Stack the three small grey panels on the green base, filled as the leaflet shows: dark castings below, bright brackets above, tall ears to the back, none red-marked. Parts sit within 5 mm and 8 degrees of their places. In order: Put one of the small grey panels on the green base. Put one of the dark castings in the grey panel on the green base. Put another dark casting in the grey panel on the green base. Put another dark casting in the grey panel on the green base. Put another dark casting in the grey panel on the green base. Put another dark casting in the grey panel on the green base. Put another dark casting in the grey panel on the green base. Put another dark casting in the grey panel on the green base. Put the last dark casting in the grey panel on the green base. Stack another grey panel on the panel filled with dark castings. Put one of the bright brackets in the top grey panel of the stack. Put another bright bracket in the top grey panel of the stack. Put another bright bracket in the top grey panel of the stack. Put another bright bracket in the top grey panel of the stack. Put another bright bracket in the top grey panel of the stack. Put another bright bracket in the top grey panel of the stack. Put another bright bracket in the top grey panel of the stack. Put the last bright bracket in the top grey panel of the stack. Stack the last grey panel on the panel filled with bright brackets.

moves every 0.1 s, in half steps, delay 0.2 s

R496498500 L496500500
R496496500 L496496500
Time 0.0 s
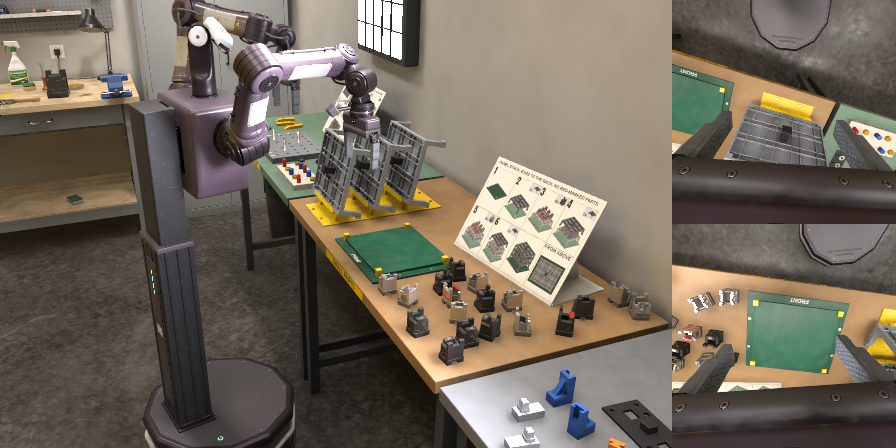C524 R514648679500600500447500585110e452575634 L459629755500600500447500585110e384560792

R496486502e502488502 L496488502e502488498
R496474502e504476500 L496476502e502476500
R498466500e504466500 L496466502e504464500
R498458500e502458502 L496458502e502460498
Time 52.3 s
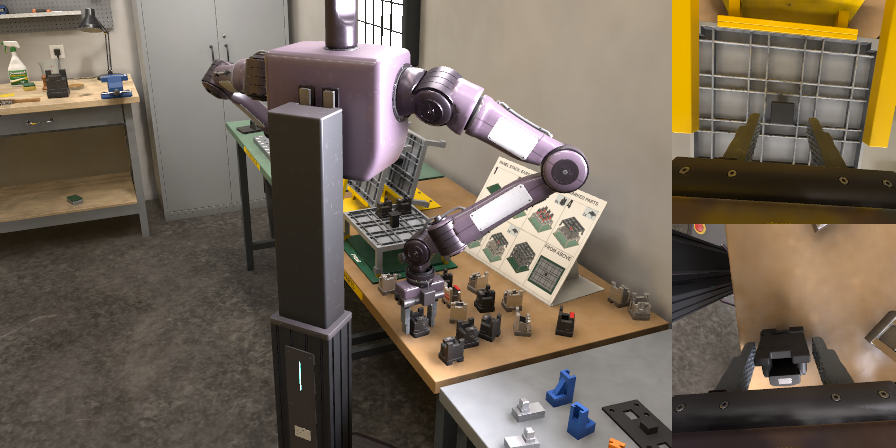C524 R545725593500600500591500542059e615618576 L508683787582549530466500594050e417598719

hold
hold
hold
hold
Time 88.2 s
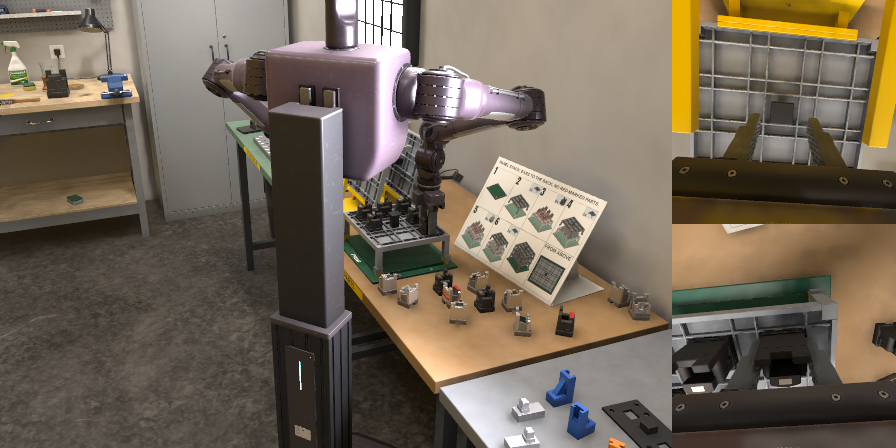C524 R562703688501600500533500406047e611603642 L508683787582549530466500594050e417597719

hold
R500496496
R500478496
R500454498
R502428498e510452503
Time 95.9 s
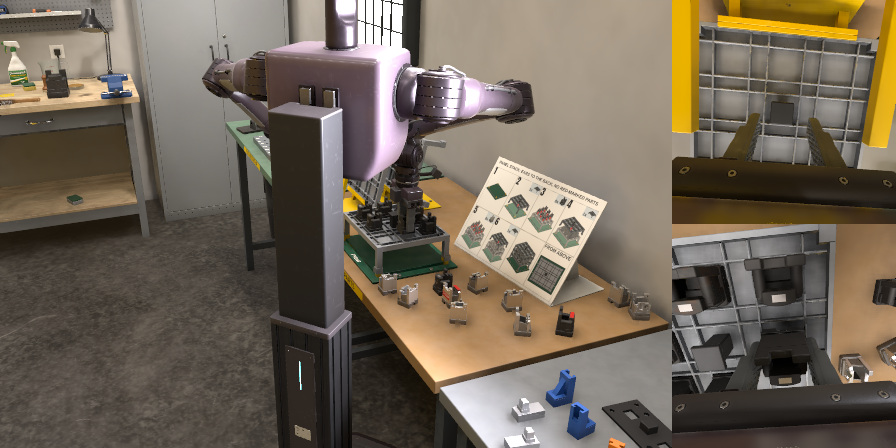C524 R546698683500600501534501406045e605601650 L508683787582549530466500594050e417597719

R502516494500500500515
hold
hold
hold
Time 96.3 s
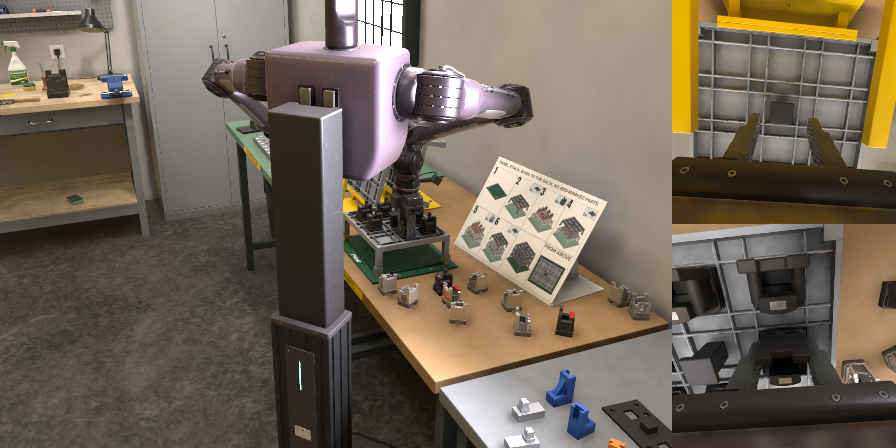C524 R546703683500600500533500406045e605603649 L508683787582549530466500594050e417597719

hold
R500500498
R500496498
R500478496
R502454496
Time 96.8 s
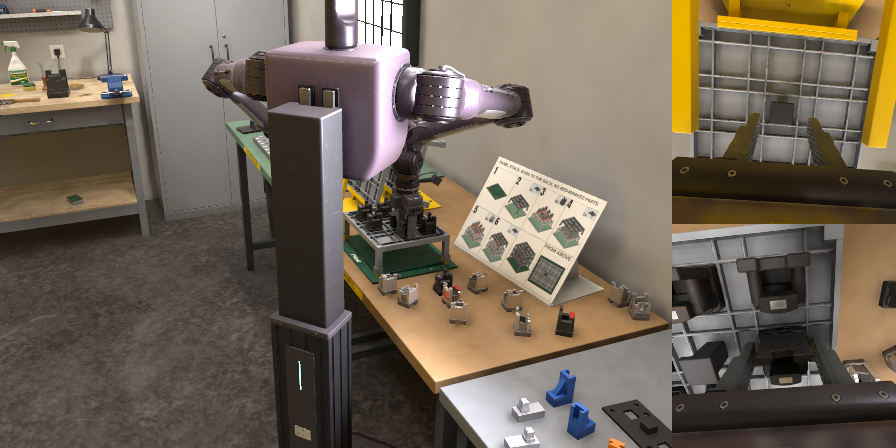C524 R546703683500600500534500406060e605603649 L508683787582549530466500594050e417597719

R502428498e510444507
R502412494e505424510
R512418473e516416495
R525440450500500500497e530436472
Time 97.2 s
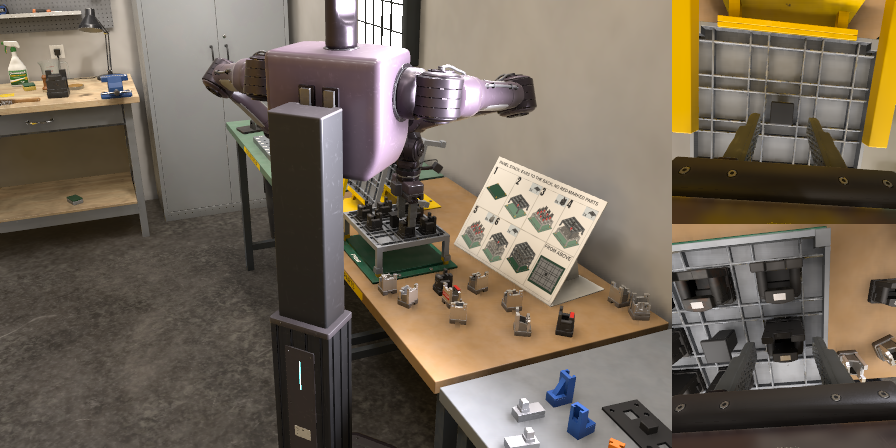C524 R546691683500600501534501406060e606597650 L508683787582549530466500594050e417597719

R539482428e543476451
R546524415e544508439
R546554413
R541566423
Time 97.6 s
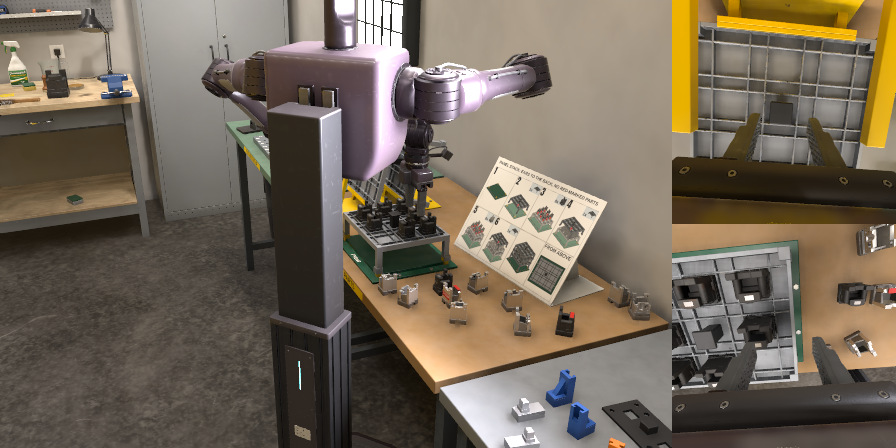C524 R554684669500600501533501406057e615585640 L508683787582549529466500594050e417597719

R537574430
R533576434
R532574438e516542437
R530566444500500500500e515542431
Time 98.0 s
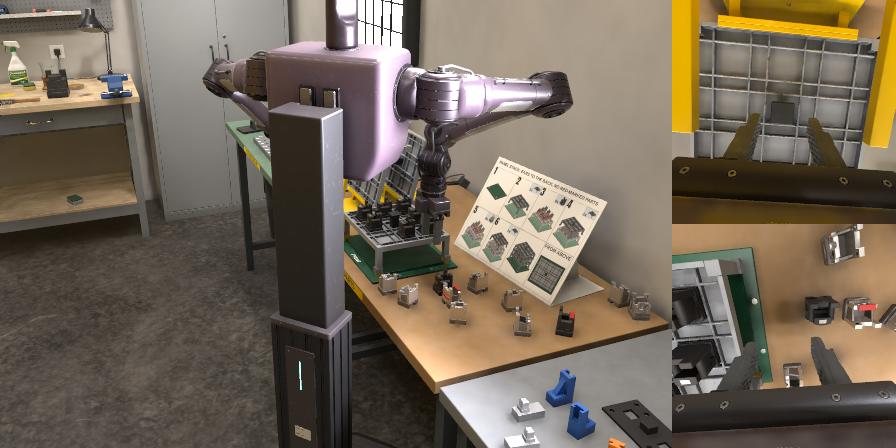C524 R561697655500600500534500406057e620592630 L508683787582549530466500594050e417597719

R525548456e510534437
R516530469500500500500e505526452
R507514484
hold
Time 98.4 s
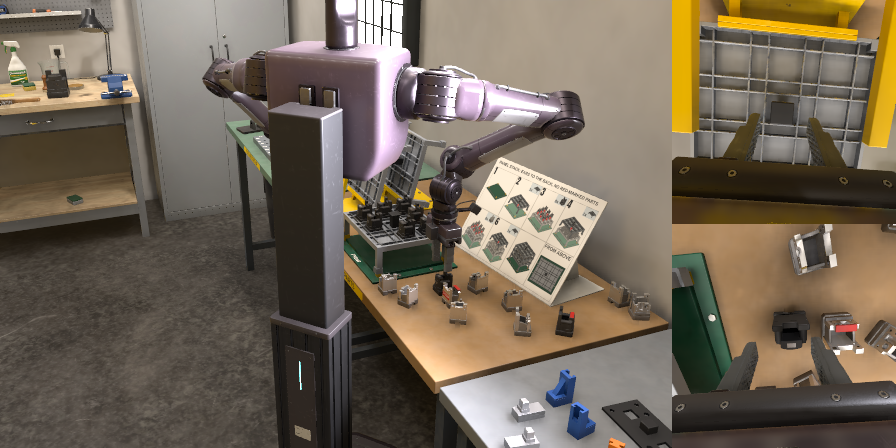C524 R567711644500600500534500406057e624602613 L508683787582549530466500594050e417597719

R500500500
hold
R500502498
R500518496
